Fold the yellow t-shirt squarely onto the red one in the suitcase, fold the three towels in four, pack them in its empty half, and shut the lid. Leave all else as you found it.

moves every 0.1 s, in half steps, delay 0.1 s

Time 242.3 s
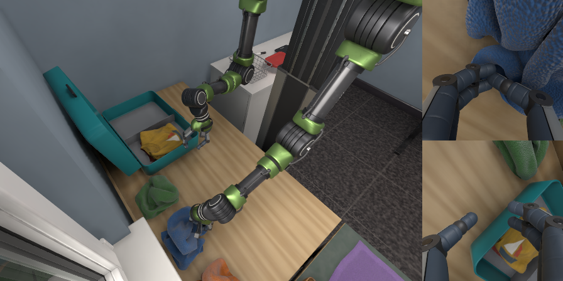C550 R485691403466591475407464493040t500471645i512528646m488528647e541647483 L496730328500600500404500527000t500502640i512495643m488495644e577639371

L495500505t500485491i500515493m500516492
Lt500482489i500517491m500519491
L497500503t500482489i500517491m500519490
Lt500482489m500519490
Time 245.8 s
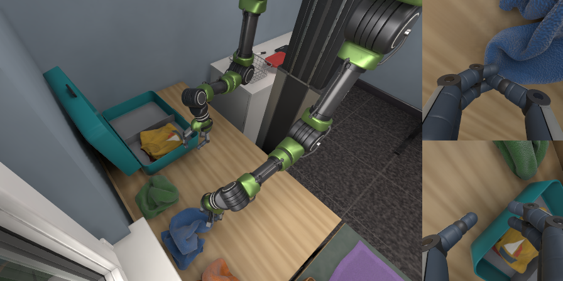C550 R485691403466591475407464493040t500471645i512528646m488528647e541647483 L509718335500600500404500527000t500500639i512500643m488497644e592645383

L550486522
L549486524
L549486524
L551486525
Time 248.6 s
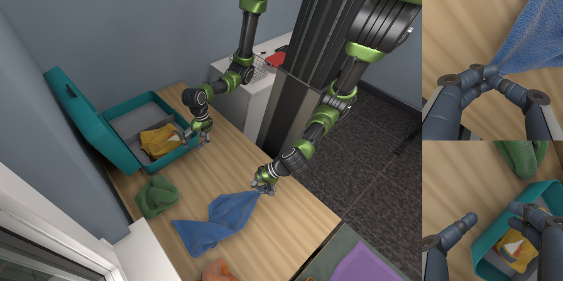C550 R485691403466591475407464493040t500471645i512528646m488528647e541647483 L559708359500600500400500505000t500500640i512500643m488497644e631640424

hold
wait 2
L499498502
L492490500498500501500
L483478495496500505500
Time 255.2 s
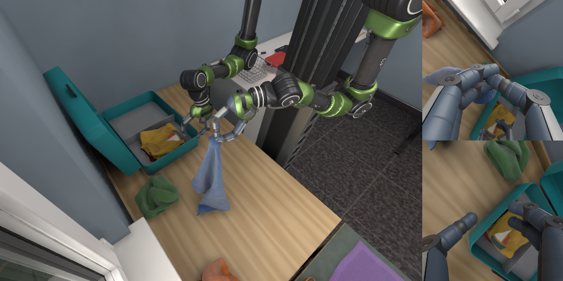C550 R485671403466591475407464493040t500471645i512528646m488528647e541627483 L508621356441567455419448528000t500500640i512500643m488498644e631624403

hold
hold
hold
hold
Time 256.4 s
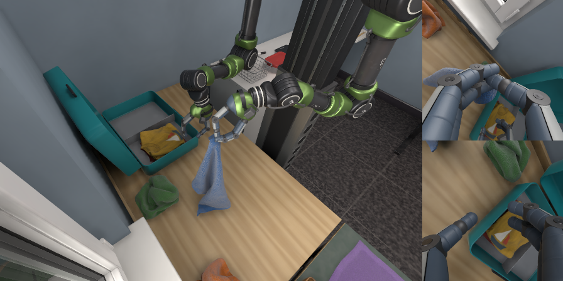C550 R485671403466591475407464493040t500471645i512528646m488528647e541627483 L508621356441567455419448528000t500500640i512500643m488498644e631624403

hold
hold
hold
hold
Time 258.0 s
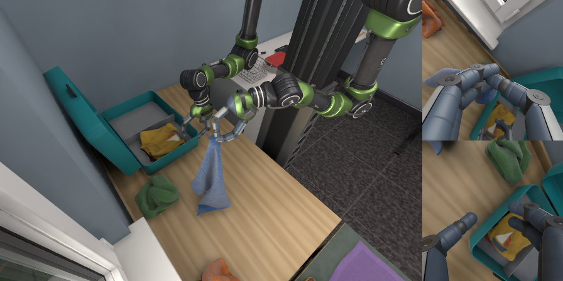C550 R486672403469590469406466493042t500470645i512529646m488529647e542627485 L508621356441567455419448528000t500500640i512500643m488498644e631624403

R521520512458488486500i500502500
R522520510456488486500t500497500i500503500m500503500
R524522511455488483500i500502500
R525522509455486483500t500498500i500503500m500503500
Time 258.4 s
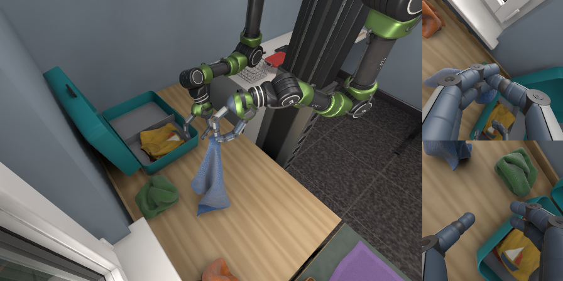C550 R490675404479582447404472494048t500467645i512532646m488532647e549627490 L508621356441567455419448528000t500500640i512500643m488498644e631624403

R523522508455486483500i500502500
R523524508454488485500t500497500i500503500m500503500
R523524508456488486500t500498500i500502500
R522524510456488486500t500497500i500503500m500503500
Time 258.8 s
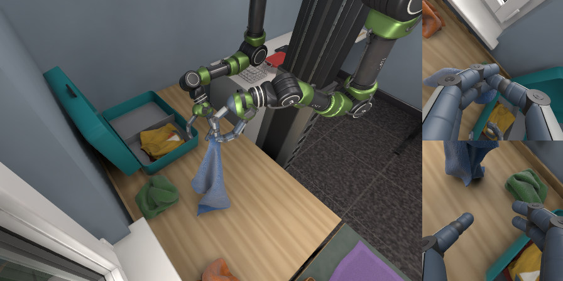C550 R493679405490568427402479493053t500465645i512534646m488534647e553626491 L508621356441567455419448528000t500500640i512500643m488498644e631624403

R522524510456488486500i500502500
R523524508455486483500t500497500i500503500m500503500
R523524508455486483500i500502500m500502500
R521522508457488484500i500502500m500502500
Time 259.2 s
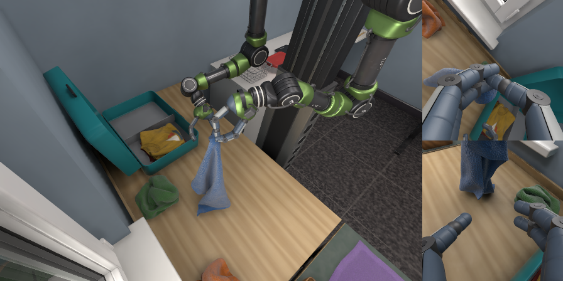C550 R497682406501549413402485490058t500462645i512537646m488537647e553626489 L508621356441567455419448528000t500500640i512500643m488498644e631624403

R519520507462490487500
R515514504470492489500
hold
R506504502
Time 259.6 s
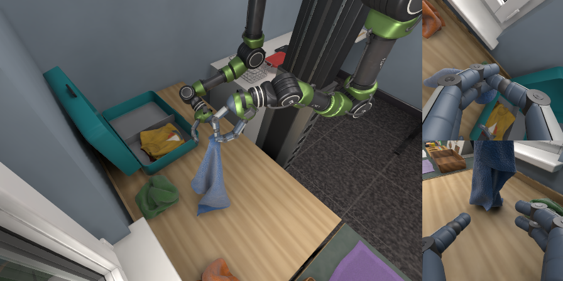C550 R500685407509532406401490488059t500462645i512538646m488538647e549627486 L508621356441567455419448528000t500500640i512500643m488498644e631624403

hold
hold
hold
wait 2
R505506489504502499500
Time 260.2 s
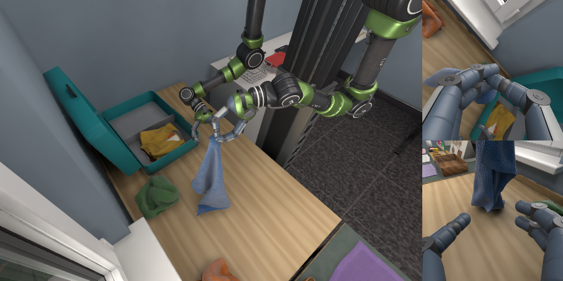C550 R500685407509531405401490487059t500462645i512538646m488538647e548627486 L508621356441567455419448528000t500500640i512500643m488498644e631624403

R510516478509504498500t500501500m500499500
R515524463516508496500t500504500i500497500m500497500
R517530455522512494500t500502500i500498500m500498500
R519534447527516493500t500505500i500496500m500496500
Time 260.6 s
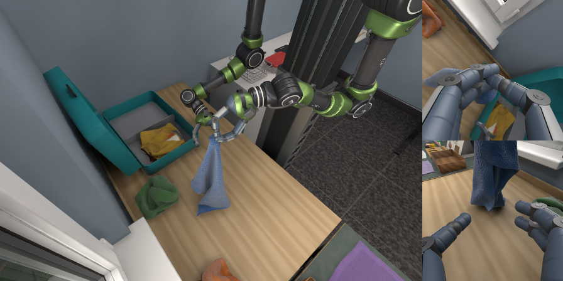C550 R501689402507537407401493490055t500464645i512536646m488536647e548627487 L508621356441567455419448528000t500500640i512500643m488498644e631624403

R522538442529516492500t500501500i500498500m500499500
R523540440531516492500i500499500m500499500
R521540439531516492500t500501500
R519540439531516492500t500500501i500499500m500499500
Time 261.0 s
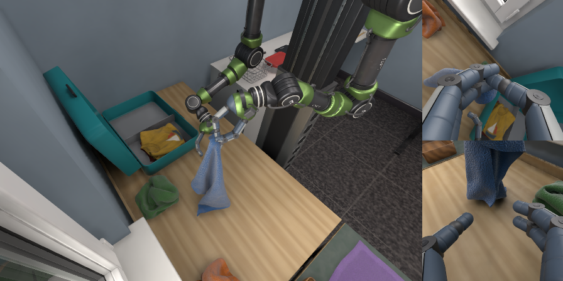C550 R504695393501552415400498498052t500465645i512535646m488535647e547627488 L508621356441567455419448528000t500500640i512500643m488498644e631624403

R519540439529516492500t500500501i500500501m500499500
R517540438527514493500t500504500i500497500m500496500
R517542440522512494500t500502500m500497500
R510542443t500506498i500496499m500496499
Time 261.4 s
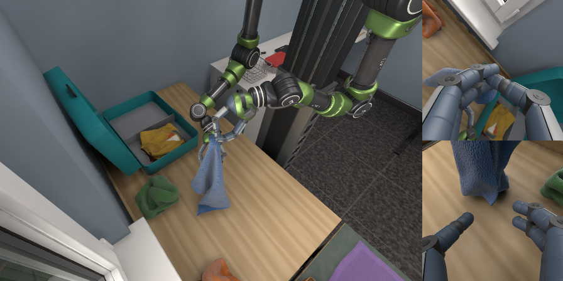C550 R507702383496565424400502506048t500468646i512533647m488532647e542627484 L508621356441567455419448528000t500500640i512500643m488498644e631624403

R506544448t500501500i500498500m500499500
R502540455502500499500
R500534463
R501522475t500499500
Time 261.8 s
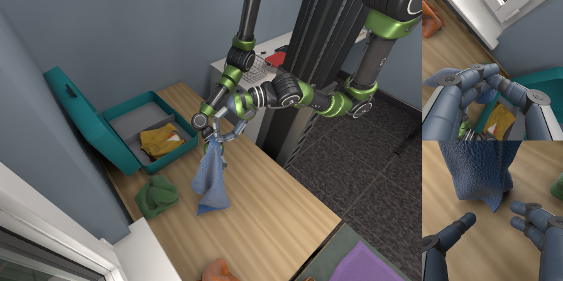C550 R507709375496567426400503508046t500469646i512531647m488531647e536627477 L508621356441567455419448528000t500500640i512500643m488498644e631624403

hold
hold
hold
hold
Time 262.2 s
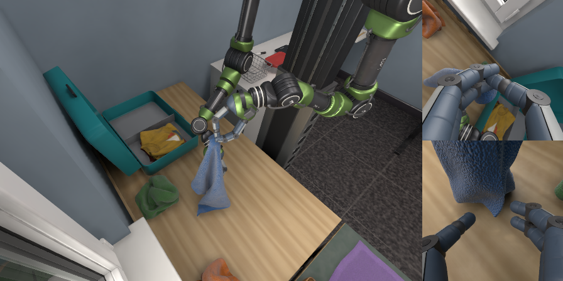C550 R507711373496567426400503508046t500468645i512531647m488531647e535627474 L508621356441567455419448528000t500500640i512500643m488498644e631624403

hold
R499504496
R499510487t500501500i500499500m500499500
R500518479t500501500
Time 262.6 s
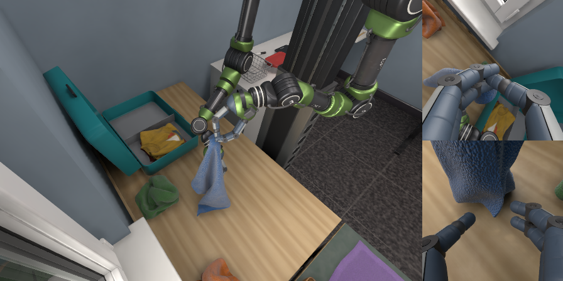C550 R507711373496567426400503508046t500468645i512531647m488531647e534627473 L508621356441567455419448528000t500500640i512500643m488498644e631624403

R500526471
R498530468
R499530466
R498526470
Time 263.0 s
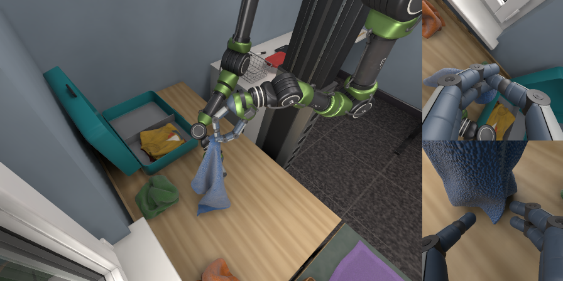C550 R507716368496567426400503508045t500469645i512530647m488531647e529625466 L508621356441567455419448528000t500500640i512500643m488498644e631624403

R498520477
R500512485
hold
hold
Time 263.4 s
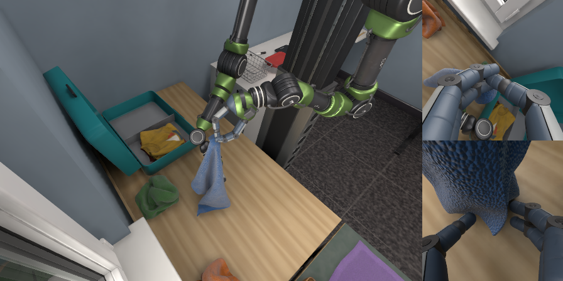C550 R506719364496567426400503508045t500469645i512530647m488531647e526623460 L508621356441567455419448528000t500500640i512500643m488498644e631624403

Rt500503500i500496500m500496500
Rt500507498i500494499m500494499
Rt500503500i500497500m500497500
Rt500509498i500493499m500493499
Rt500516496i500488497m500488497
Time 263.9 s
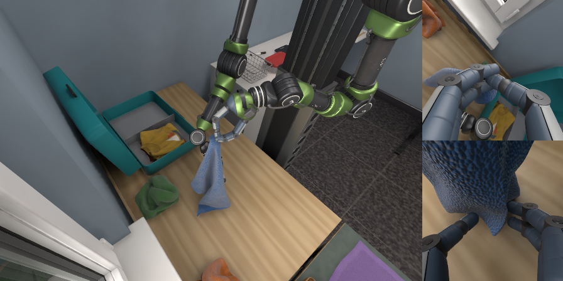C550 R507719364496567426400503508036t500474645i512526646m488527646e526623460 L508621356441567455419448528000t500500640i512500643m488498644e631624403

Rt500500501i500499500m500499500
Rt500507499i500493499m500493499
Rt500507498i500492499m500492499
Rt500512496i500490498m500490498
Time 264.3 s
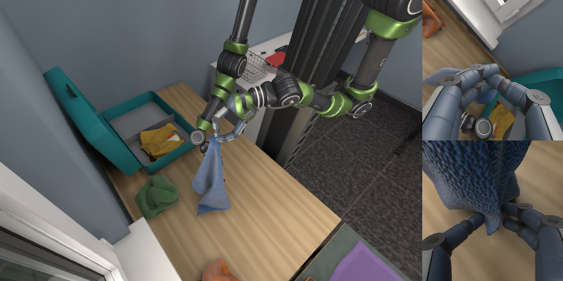C550 R507719364496567426400503508021t500481644i512519645m488520645e526623460 L508621356441567455419448528000t500500640i512500643m488498644e631624403

Rt500516493i500486495m500486495
Rt500514494i500487496m500487496
Rt500512495i500488496
Rt500513494i500486495m500490497
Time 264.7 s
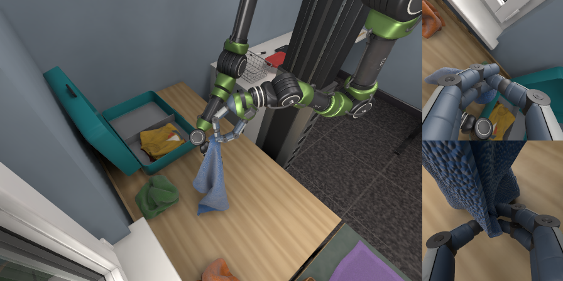C550 R507719364496567426400503508000t500492640i512511644m488508642e526623460 L508621356441567455419448528000t500500640i512500643m488498644e631624403

Rt500520489i500481491m500485493
Rt500521488i500480491m500484493
Rt500521488i500480491
Rt500521488
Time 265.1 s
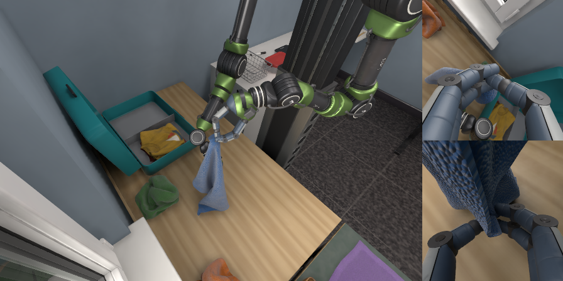C550 R507719364496567426400503508000t500493640i512510644m488506643e526623460 L508621356441567455419448528000t500500640i512500643m488498644e631624403

Ri500479490m500484492
hold
Rt500522487
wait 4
R496486507501500504500 L508504492500498500500
R489474516504500507500 L517508482502498501500
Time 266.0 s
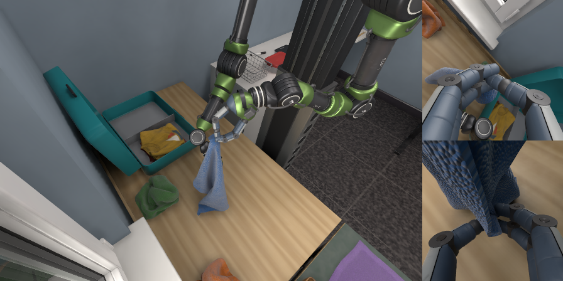C550 R507719364496567426400503508000t500494641i512510644m488506643e526623461 L508621356441567455419448528000t500500640i512500643m488498644e631624404

R485458523506500514500 L527516470503496503500
R482448528507500519500 L533518464505494504500
R479440531506500522500 L537522458505492504500
R476436535508500523500 L538522454506492502500
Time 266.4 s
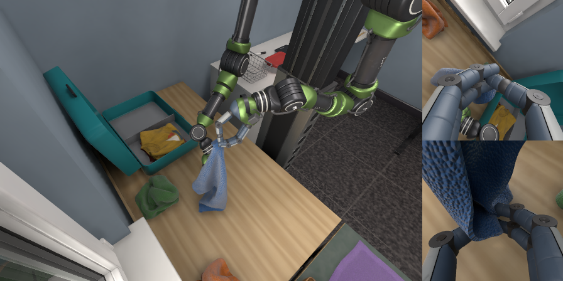C550 R504713368491569428400495508000t500494641i512510644m488506643e532626470 L512624351441567455419446525000t500500640i512500643m488498644e633623408

R473432536508500523500 L538526453506492502500
R473432536508500523500 L539526451508492502500
R474432534508498525500i500478490 L539526451507492504500
R476432535508498525500m500483492 L541524451507492504500
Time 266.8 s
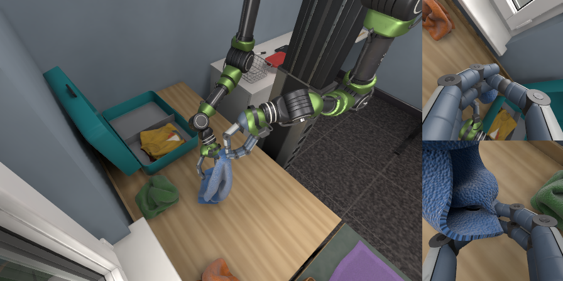C550 R500702373483571431402483507000t500494641i512510644m488506643e538627479 L518628344442569456419444519000t500500640i512500643m488498644e632622413

R476432533509498525500 L540526453506492502500
R479430530510500524500m500483491 L540526453506494502500
R481428524510502524500i500478489m500483491 L540528455506494502500
R484426520510504524500 L537530456506494502500
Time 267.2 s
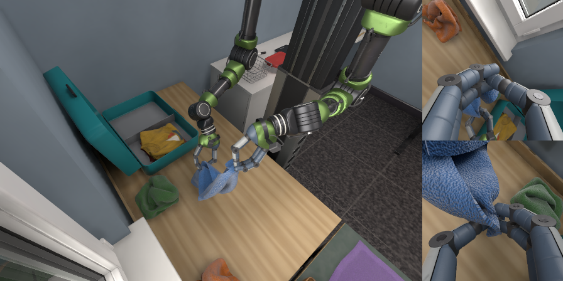C550 R496692378474571435405470505000t500494641i512510645m488506643e542627485 L524632336443569456419443514000t500500640i512500643m488498644e629622418

R485424517511504526500 L535530458506494500500
R486422515511504526500 L535530458504494499500
R487422511511504526500 L535530458504494499500
R487422511511504526500 L536532460504496499500
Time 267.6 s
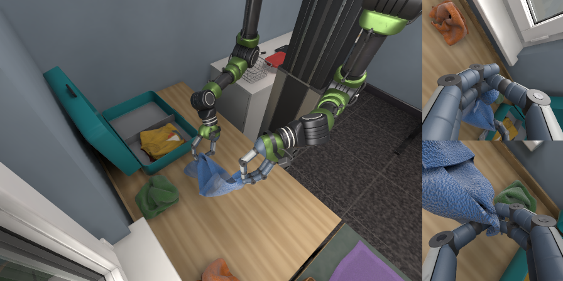C550 R493680381463571440410457504000t500494641i512510645m488506643e544627488 L529637329444571456419442510000t500500640i512500643m488498644e625622420

R487422511511504526500t500522487 L536532460506496500500
R487422511511504526500 L536530460506496500500
R488422513511504526500 L535530458506494500500
R489422511511504526500 L534530460506494500500
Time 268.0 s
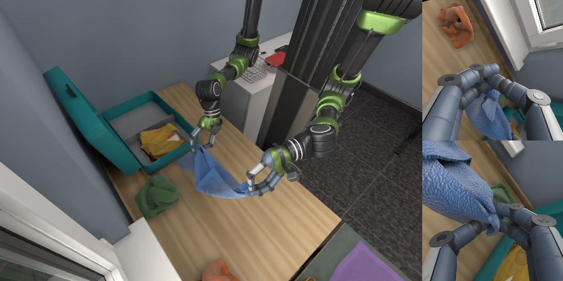C550 R490668382452568445417444503000t500494641i512510645m488506643e544627489 L535642322445572458419442506000t500500640i512500643m488498644e620623420

R489424511511504526500 L534530460506494500500
R489428509509504525500 L533528464
R489436509508502523500 L530526467504496499500
R491446510507502519500 L524522473
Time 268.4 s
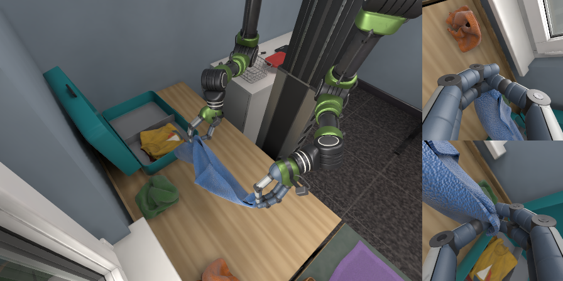C550 R488656384442564450426433501000t500494641i512510645m488506643e543627488 L540647316446573459419442502000t500500640i512500643m488498644e616624418

R493464509 L517514482502496499500
R498480506
hold
L502500501500500500500
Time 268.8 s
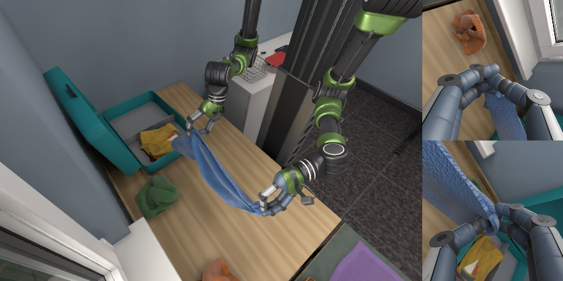C550 R487650385437562452430429500000t500494641i512510645m488506643e543627487 L542650312447574459418442500000t500500640i512500643m488498644e615624417

L501498502
hold
hold
hold
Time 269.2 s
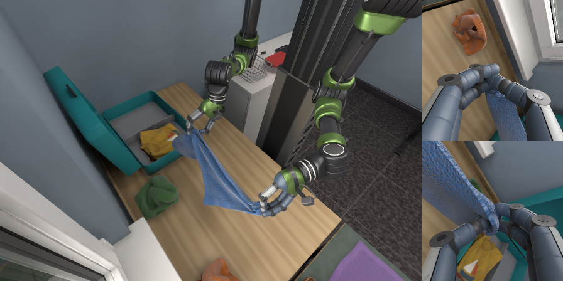C550 R487650385437562452430429500000t500494641i512510645m488506643e543627487 L542650312447574459418442500000t500500640i512500643m488498644e615624417

hold
hold
hold
hold
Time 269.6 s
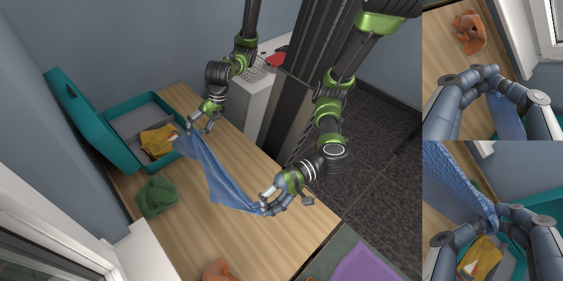C550 R487650385437562452430429500000t500494641i512510645m488506643e543627487 L542650313447574459418442500000t500500640i512500643m488498644e615624417

hold
hold
hold
hold
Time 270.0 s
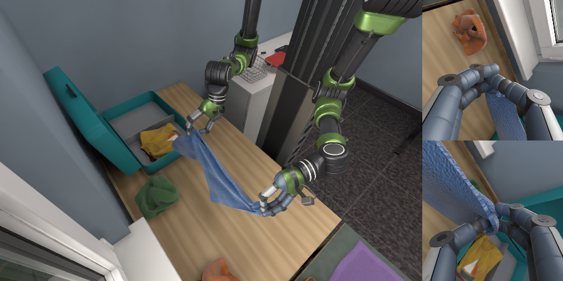C550 R487650385437562452430429500000t500494641i512510645m488506643e543627487 L542650313447574459418442500000t500500640i512500643m488498644e615624417

hold
hold
hold
hold
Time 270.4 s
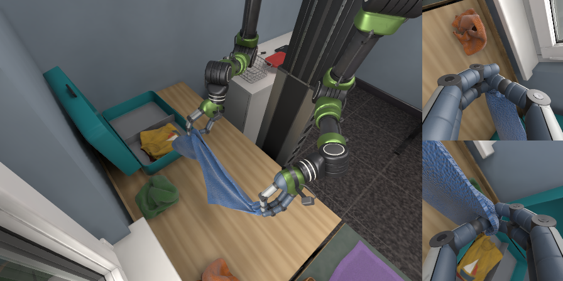C550 R487650385437562452430429500000t500494641i512510645m488506643e543627487 L542650313447574459418442500000t500500640i512500643m488498644e615624417

hold
hold
hold
hold
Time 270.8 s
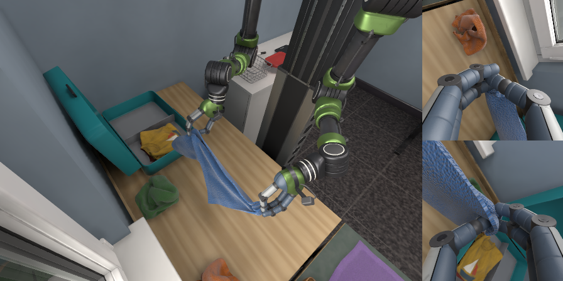C550 R487650385437562452430429500000t500494641i512510645m488506643e543627487 L542650313447574459418442500000t500500640i512500643m488498644e615624417

hold
hold
hold
hold
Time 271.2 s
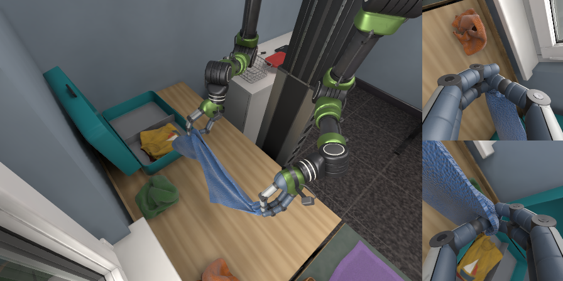C550 R487650385437562452430429500000t500494641i512510645m488506643e543627487 L542650313447574459418442500000t500500640i512500643m488498644e615624417

hold
R504512499499500498500 L495492509
R507528498496498493500 L489486518498502501500
R509546496494498486500 L482478528496504501500
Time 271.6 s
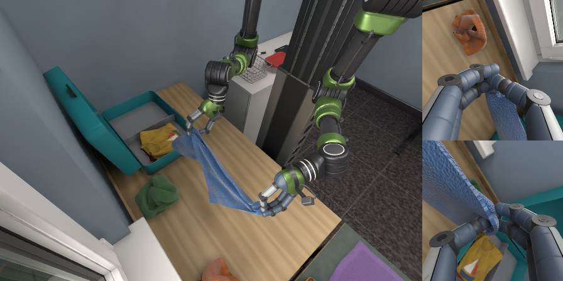C550 R487651385438562452430429500000t500494641i512510645m488506643e543627488 L542649313447574459418442500000t500500640i512500643m488498644e615624417

R512556495491496481500 L476472535
R514562494490496476500 L473468538494504500500
R514568494488496476500 L472466542494504500500
R514570494488496476500m500482491 L469466543494506500500
